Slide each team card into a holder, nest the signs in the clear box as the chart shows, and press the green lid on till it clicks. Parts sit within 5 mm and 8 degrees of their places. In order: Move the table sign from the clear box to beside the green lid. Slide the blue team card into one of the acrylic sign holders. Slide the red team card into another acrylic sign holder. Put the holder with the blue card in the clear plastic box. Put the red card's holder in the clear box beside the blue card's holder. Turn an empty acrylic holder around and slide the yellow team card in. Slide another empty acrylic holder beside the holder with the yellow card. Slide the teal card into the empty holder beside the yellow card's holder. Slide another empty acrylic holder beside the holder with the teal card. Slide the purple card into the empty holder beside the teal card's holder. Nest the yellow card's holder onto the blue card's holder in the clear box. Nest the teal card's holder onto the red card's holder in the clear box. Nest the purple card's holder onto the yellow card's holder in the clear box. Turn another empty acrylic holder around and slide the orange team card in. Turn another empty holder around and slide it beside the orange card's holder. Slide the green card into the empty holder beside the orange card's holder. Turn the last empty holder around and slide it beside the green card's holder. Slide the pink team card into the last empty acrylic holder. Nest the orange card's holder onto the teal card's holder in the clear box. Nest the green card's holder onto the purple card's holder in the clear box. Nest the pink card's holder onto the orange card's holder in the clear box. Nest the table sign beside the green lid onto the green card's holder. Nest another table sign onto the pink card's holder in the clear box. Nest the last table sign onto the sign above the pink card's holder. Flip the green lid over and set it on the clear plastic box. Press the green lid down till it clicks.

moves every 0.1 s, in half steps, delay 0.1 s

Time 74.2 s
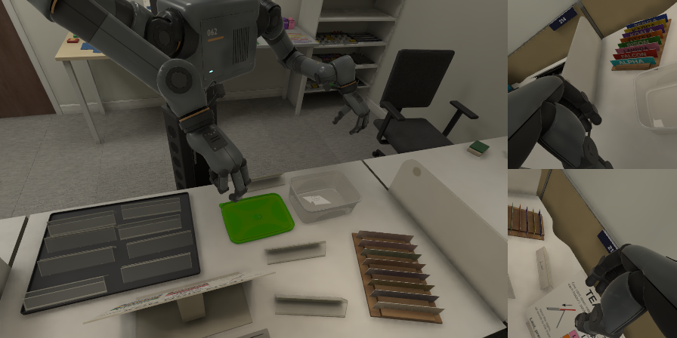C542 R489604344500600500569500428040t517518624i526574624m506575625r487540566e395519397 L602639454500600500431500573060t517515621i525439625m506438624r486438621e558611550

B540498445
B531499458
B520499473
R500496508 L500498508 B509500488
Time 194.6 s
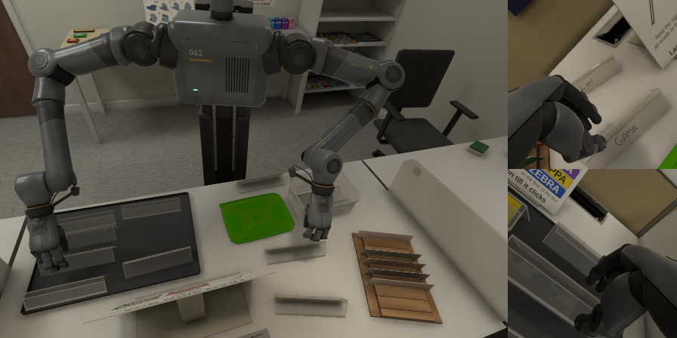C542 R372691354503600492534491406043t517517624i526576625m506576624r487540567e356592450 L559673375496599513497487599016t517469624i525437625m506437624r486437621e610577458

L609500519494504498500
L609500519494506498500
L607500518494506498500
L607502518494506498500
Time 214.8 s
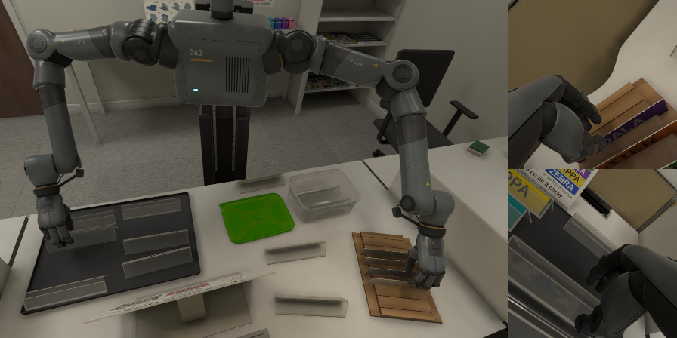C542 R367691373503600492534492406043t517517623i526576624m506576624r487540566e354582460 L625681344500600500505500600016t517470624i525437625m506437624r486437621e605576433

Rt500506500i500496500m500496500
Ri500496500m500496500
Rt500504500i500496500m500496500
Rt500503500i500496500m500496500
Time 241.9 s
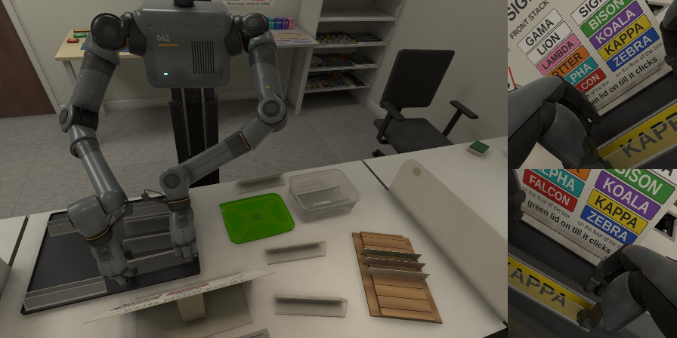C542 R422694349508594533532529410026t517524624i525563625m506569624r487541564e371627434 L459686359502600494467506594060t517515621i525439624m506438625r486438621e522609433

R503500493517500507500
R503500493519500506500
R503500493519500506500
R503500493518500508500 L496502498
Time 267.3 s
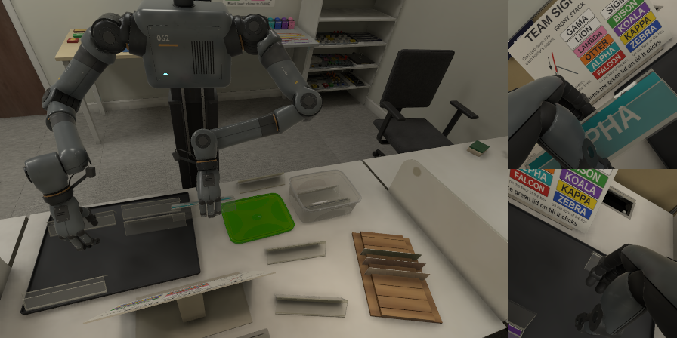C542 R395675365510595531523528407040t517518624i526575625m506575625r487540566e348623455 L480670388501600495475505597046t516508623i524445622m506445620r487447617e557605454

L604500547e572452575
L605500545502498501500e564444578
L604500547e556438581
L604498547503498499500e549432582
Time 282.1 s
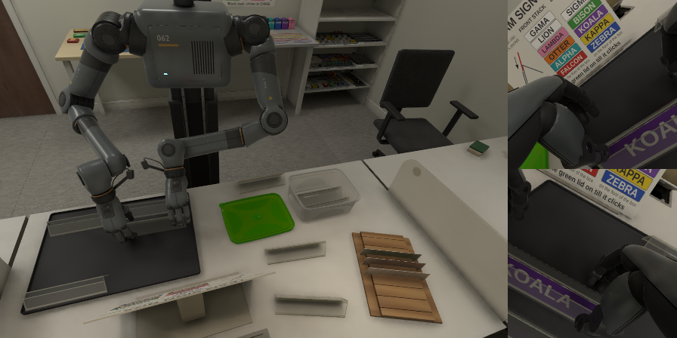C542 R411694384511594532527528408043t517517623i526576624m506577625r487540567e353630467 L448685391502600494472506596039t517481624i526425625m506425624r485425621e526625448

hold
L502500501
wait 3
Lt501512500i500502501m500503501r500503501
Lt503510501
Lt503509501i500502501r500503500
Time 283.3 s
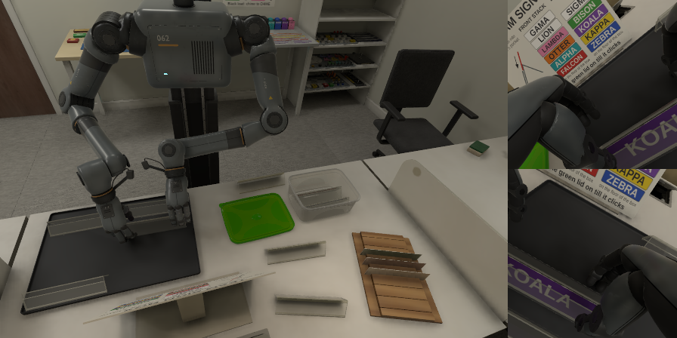C542 R411694384511594532527528408043t517517623i526576624m506577625r487540567e353630467 L448685391502600494472506596050t519496625i526430626m506430626r486431622e526625448

Li500504499m500504499r500505499
Li500503500m500504500
Lt500504500i500503500m500504500r500503500
Lt500504500i500503500m500504500r500502500
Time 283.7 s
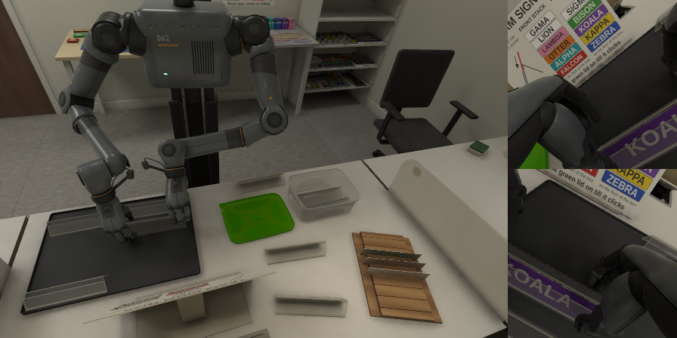C542 R411694384511594532527528408043t517517623i526576624m506577625r487540567e353630467 L448685391502600494472506596052t519503624i525435625m506435625r486437621e526625448

Lt499505499i500503499m500503499
Lt499509497
Li500501500
hold
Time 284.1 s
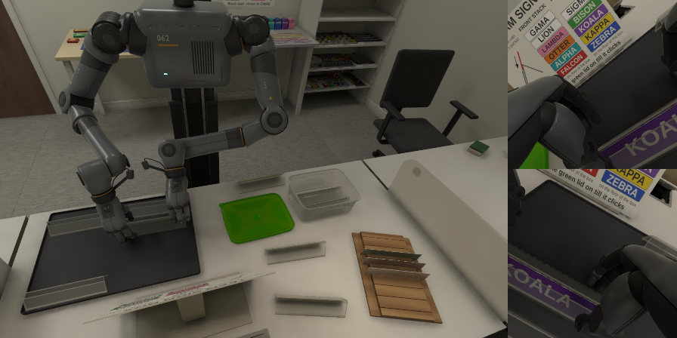C542 R411694384511594532527528408043t517517623i526576624m506577625r487540567e353630467 L448685391502600494472506596057t518512622i525438624m506438625r486438621e526625448

L500498500
hold
hold
hold
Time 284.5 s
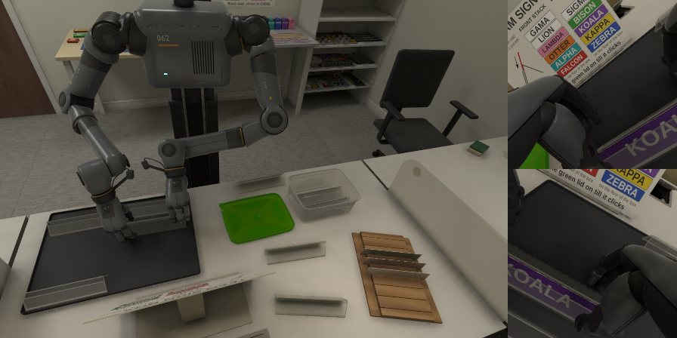C542 R411694384511594532527528408043t517517623i526576624m506577625r487540567e353630467 L448685391502600494472506596060t517515621i525438625m506438625r486438621e526625448

Rt500506500i500496500m500495500
hold
Rt500505500i500496500m500495500
Rt500504500i500496500m500495500
Rt500499500i500496500m500500499
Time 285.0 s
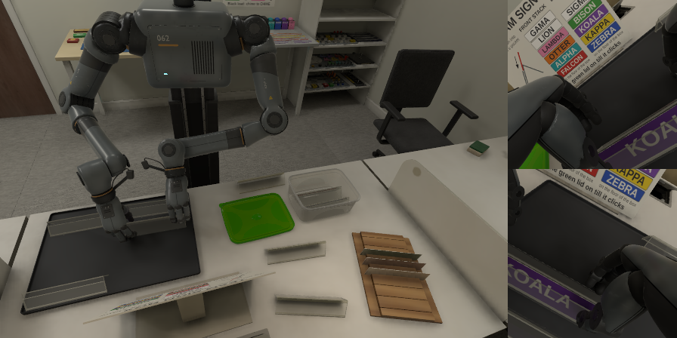C542 R411694384511594532527528408033t517522624i526571624m506572625r487540567e353630467 L448685391502600494472506596060t517515621i525438625m506438625r486438621e526625448

Ri500496500m500500499
Ri500496500m500501500
Ri500496500
Ri500496500
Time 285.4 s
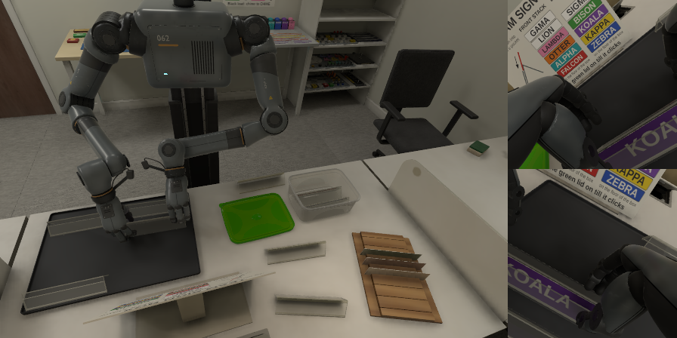C542 R411694384511594532527528408032t517521624i525566624m506572625r487540567e353630467 L448685391502600494472506596060t517515621i525438625m506438625r486438621e526625448

Ri500498500
Rt501505499m500497499r500500499
Rt501508499i500499499m500496499r500500497
R501500498504500502500
R502500496512500503500t500507499i500497499r500500497
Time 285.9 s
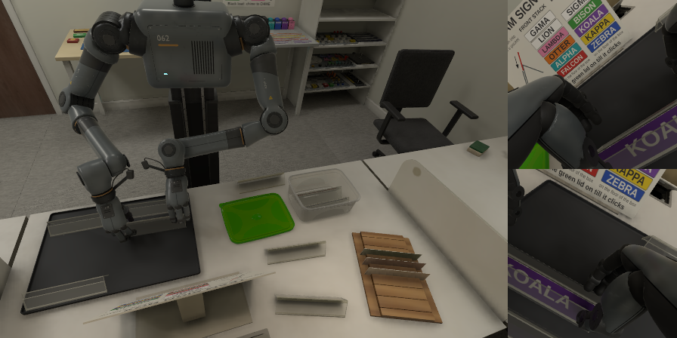C542 R411694384510594533527529408029t517523623i525565624m506571624r487541564e353630466 L448685391502600494472506596060t517515621i525438625m506438625r486438621e526625448

R503498493517500505500m500497499r500500497
R503498493519500506500
R503500493517500505500
R503500493517500505500r500501499
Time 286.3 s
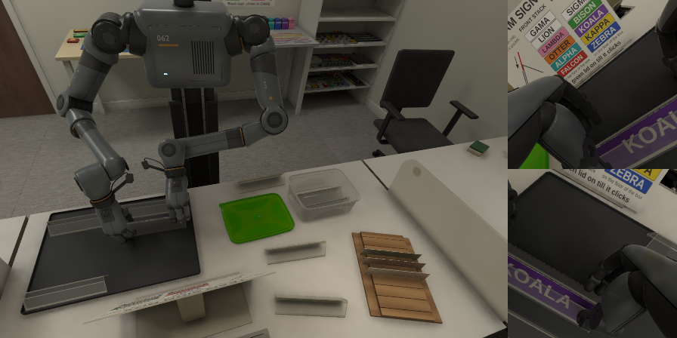C542 R411694383507589544525542413028t516523623i525564624m506570624r487541561e355630459 L448685391502600494472506596060t517515621i525438625m506438625r486438621e526625448

R503500493519500506500 L488504497
R503500493519500506500 L469512491
R501500492517500505500 L454518485500502500500
R501500492517500505500 L451518483
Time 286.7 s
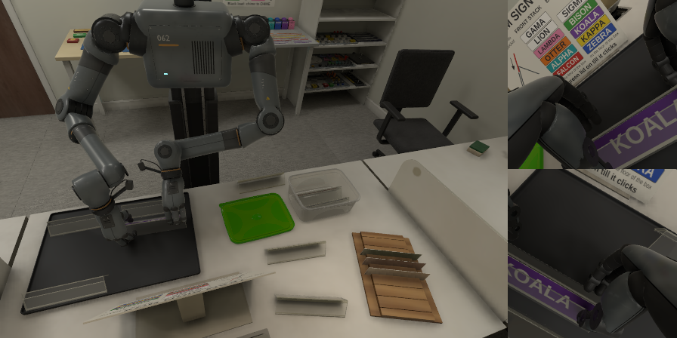C542 R412693381503583556523554419028t516523623i525564624m506570624r487541561e358629451 L442687389502600494473506596060t517515621i525438625m506438625r486438621e520626447

R501500494514500504500 L450516485
L452516486499502502500e449496487
L464514489
L483506495
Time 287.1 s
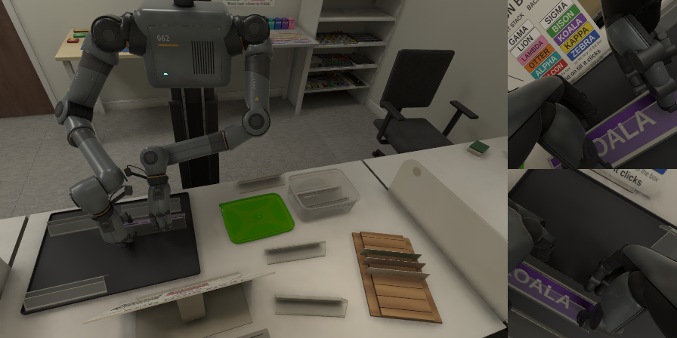C542 R412693381502579561522559423028t516523623i525564624m506570624r487541561e360629447 L433691386502600494474506596060t517515621i525438625m506438625r486438621e509626445

L496500498
hold
hold
L498510499502502501500
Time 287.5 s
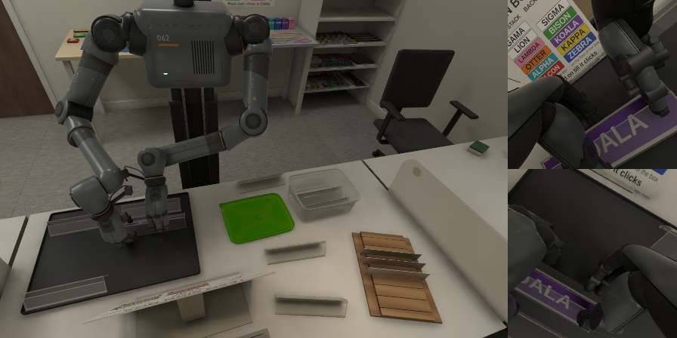C542 R412693381502579561522559422028t516523623i525564624m506570624r487541561e360629447 L432691386501600494474506596060t517515621i525438625m506438625r486438621e509626445

L496522498504504500500
L496524498
L498520499502502501500
hold
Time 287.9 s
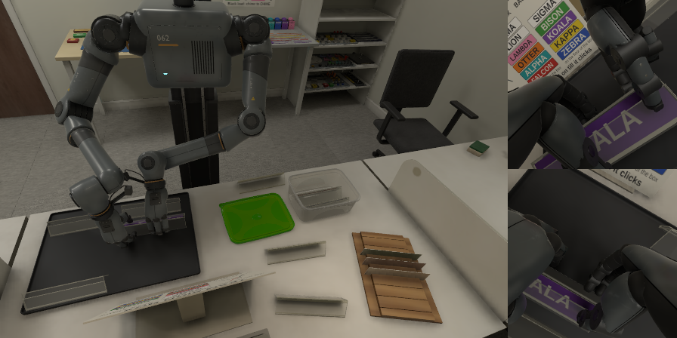C542 R411693381502579561522559422028t516523623i525564624m506570624r487541561e360629447 L431695386501600496476504597060t517515621i525438625m506438625r486438621e507626445

hold
L500500500
hold
Lt498492502i500503500m500503500r500503500
Li500505499m500505498r500505498
Lt499493501i500505498m500505497r500505498
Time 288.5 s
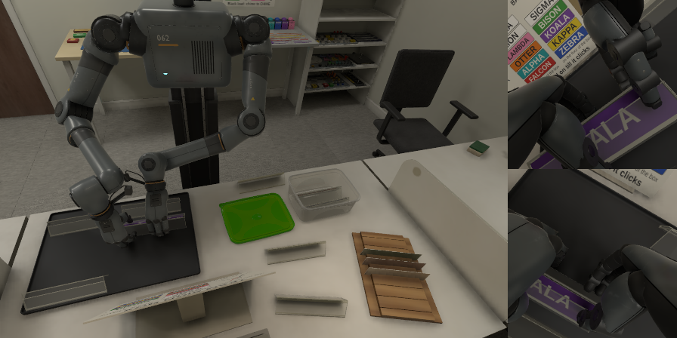C542 R411693381502579561522559422028t516523623i525564624m506570624r487541561e360629447 L431695386501600496476504597055t516511622i525440625m506440625r486440621e507626446

Lt500494501i500505498m500505498r500505498
Lt500494501i500505498m500505498r500505498
Lt501492501i500505498m500505497r500505498
Lt501489501i500505498r500505498
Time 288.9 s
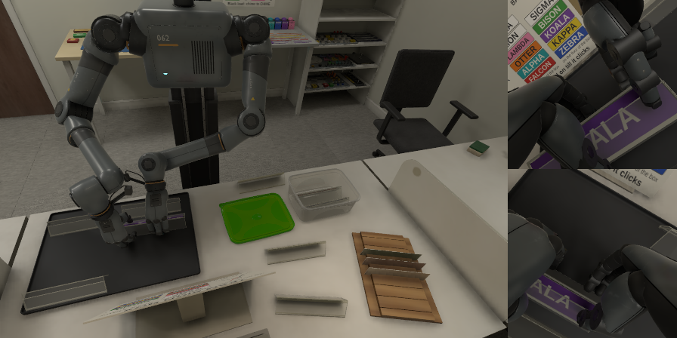C542 R412693381502579561522559422028t516523623i525564624m506570624r487541561e360629447 L431695386501600496476504597046t516507623i524444623m506445622r487445619e507626446

Lt501486502m500504498r500505498
hold
Lt500491501
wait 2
Rt501503500i500499500m500499500
R500500500t500499500i500499500m500499500
R500498500i500501500m500501500
R498494499t500498500i500502500m500502500 L500500500
R488476497t500498500i500503500m500503500
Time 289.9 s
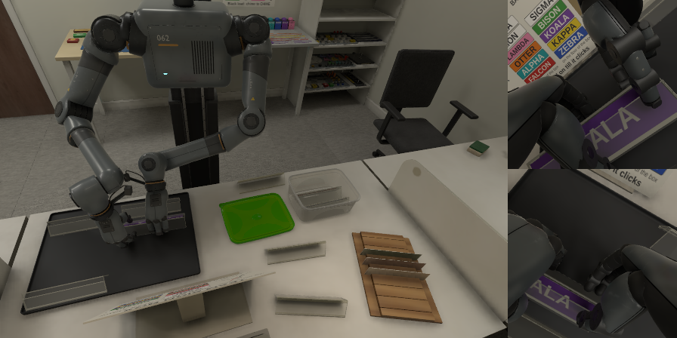C542 R411692381502579561522559422030t516522624i525566624m506571624r487541561e360629447 L431696386501600496476504597045t517506623i524444623m506445622r487446618e507626446

R473458493t500497500i500503500m500503500
R449450487i500503500
R433454484496500498500i501506500r500499502e458472506 L500494500
R436462492485500495500r500499504 L506470502
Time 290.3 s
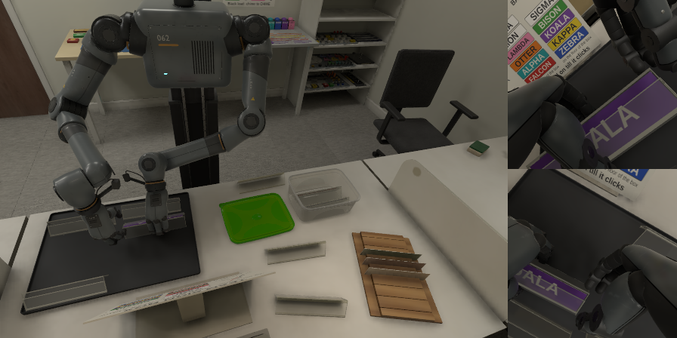C542 R402683378503580560522558422037t516519623i526570624m506574624r487541561e353624448 L431695386501600496476504597045t517505623i524444623m506445622r487446618e507627446

R449468502475500493500i500504500r500499505 L517442505
R462474512468500493500 L547432516e564488497
R470478513468502493500 L576438526500498500500e587488505
R477480512472502494500r500500501 L592442529e598488516
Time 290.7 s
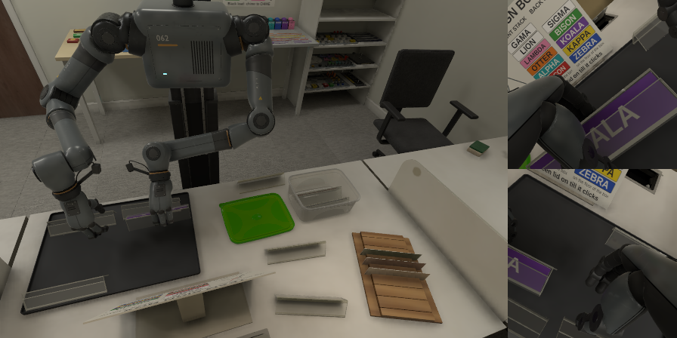C542 R393677379507591541525538411039t516519623i526574624m506574624r487540566e344622462 L441682389501600496475504597045t518505623i524444623m506445622r487447618e520625445

R482484507476500494500i500501500 L596448530e597484527
R488492503486500496500 L598452531e597478533
L598460531503498499500e593474538
L603472534e592470549
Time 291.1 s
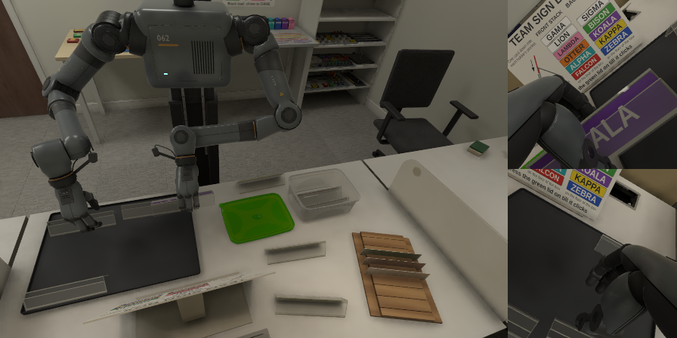C542 R390675379510595531526528407039t516519623i526575624m506574624r487540567e342621469 L462672395501600496475504597045t518505623i524444623m506445622r487447618e541620452

L606482533e591464557
L607492535e588458564
L607498535e583450571
L607500535503498499500e577442575
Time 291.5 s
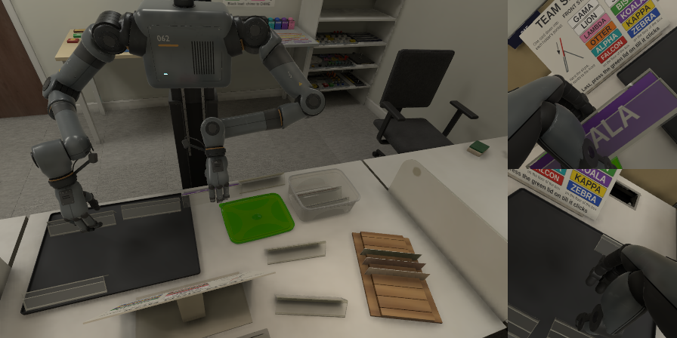C542 R390675379510595531526528407039t516519623i526575624m506574624r487540567e342621469 L485670402501600497474503597045t518505623i524444623m506445622r487447618e561611466

L607500535e570430574
L607500535e563422577
L607498535e552414577
L607498535e541408572
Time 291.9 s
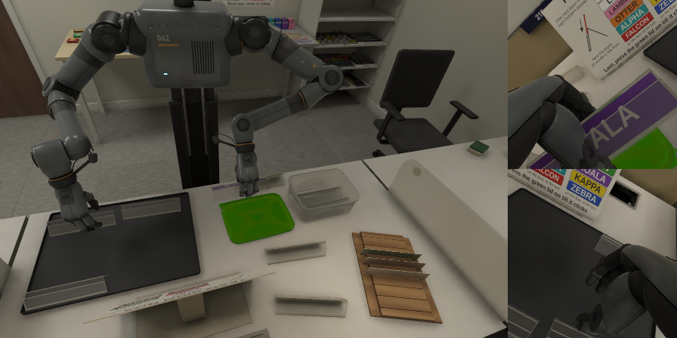C542 R390676379510595531526528407039t516519623i526575624m506574624r487540567e342621469 L508670410501600498473502596045t518505623i524444623m506445622r487447618e574595483

L607500535502498501500
L605498534
L608498533
L607500535
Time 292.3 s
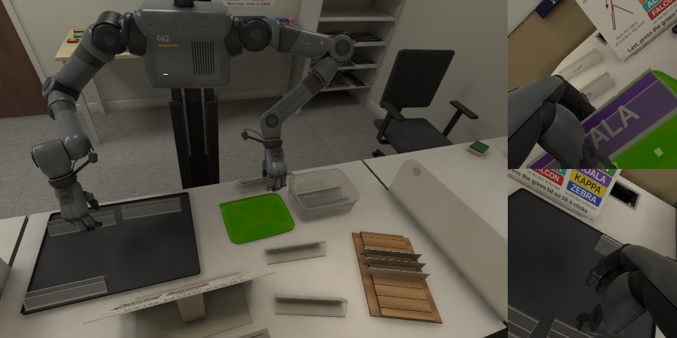C542 R390675379510595531526528407039t516519623i526575624m506574624r487540567e342621469 L531670417500600499473501596045t518505623i524444623m506445622r487447618e578574497

L609498536
L607498535502498501500
L608498533
L606498533
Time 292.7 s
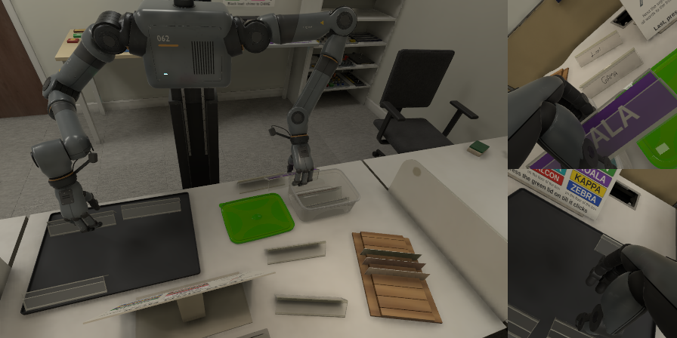C542 R390675379510595531526528407039t516519623i526575624m506574624r487540567e342621469 L554670425500600499472501596045t518505623i524444623m506445622r487447618e576557504

L604498532
L598500531503498499500
L581500529
L547498518
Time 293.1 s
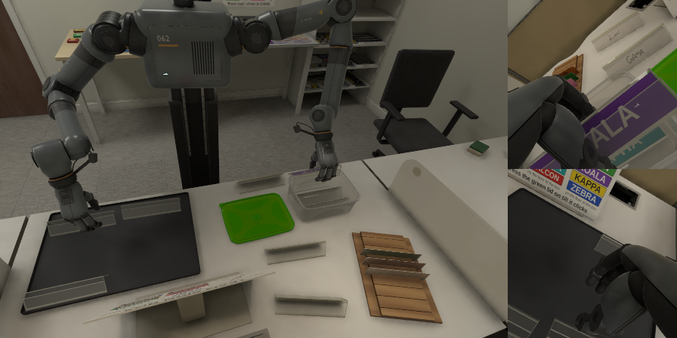C542 R390675379510595531526528407039t516519623i526575624m506574624r487540567e342621469 L574670431500600499471501596045t518505623i524444623m506445622r487447618e574550505

hold
hold
hold
L500500500
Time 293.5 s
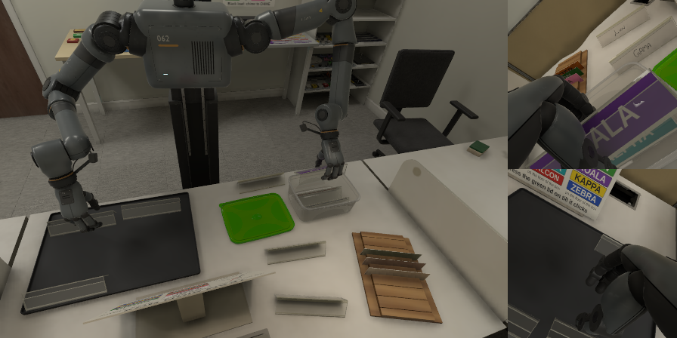C542 R390676379510595531526528407039t516519623i526575624m506574624r487540567e342621469 L576670432500600500471500596045t518505623i524444623m506445622r487447618e574549505

hold
R493496510493498501500t501498500i500502500m500503500 L502502494496500498500
R484486526483496504500 L505504483487502494500
R475478542475492507500t500498500 L507506475479502493500
R469472552468490508500 L510506472475502492500
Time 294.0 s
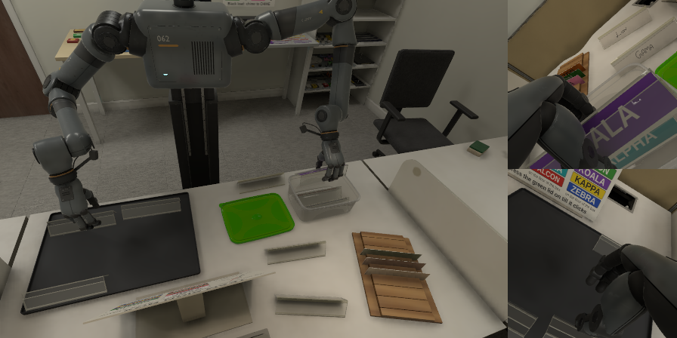C542 R388674383507597523527521406043t517517623i526577624m506577624r487540567e339618478 L577671429503600493472507596045t518505623i524444623m506445622r487447618e575552505

R471472553468490508500 L511508470475504492500
R474474545473490508500 L510508467474504491500
R480482531481492505500 L511510465473502493500
L511514465475502492500
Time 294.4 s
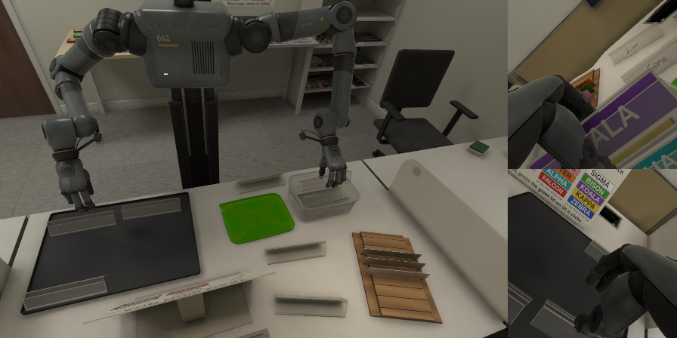C542 R382668392500600502534502406044t517517624i526577624m506577624r487540567e338612497 L579672421508596474475527593045t518505623i524444623m506445622r487447618e577560504

L507526473479502493500
L505548483486502496500
R500500500 L503564493493502497500
L503566499e501562483
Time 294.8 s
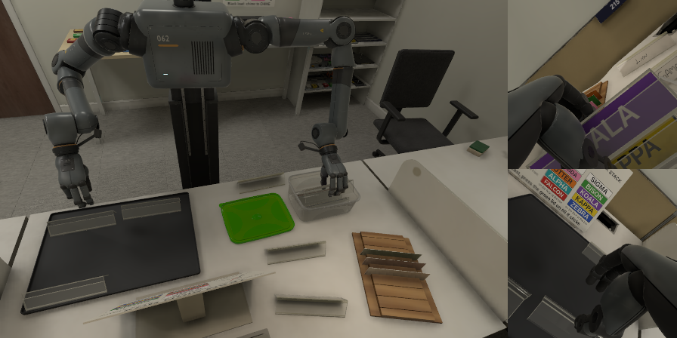C542 R381668393500600500535500406044t517517624i526577624m506577624r487540567e338612497 L581680416511591461478540589045t518505623i524444623m506445622r487447618e578573501

L502556501
L500542500
L497526501
L499510502
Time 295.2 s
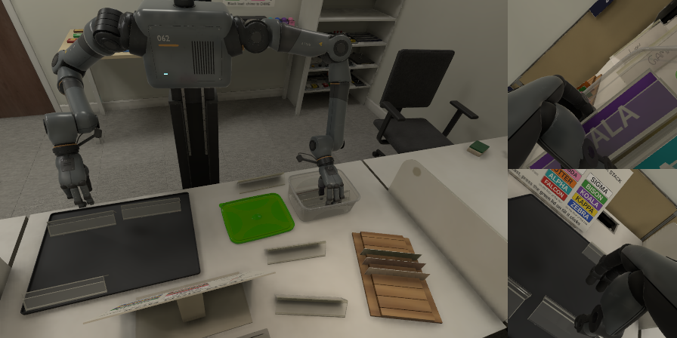C542 R382667393500600500535500406044t517517624i526577624m506577624r487540567e338612497 L581691416512591460479541588045t518505623i524444623m506445622r487447618e578582499

hold
L501500503
hold
L500500500t500499500i500497500m500497500r500497500
hold
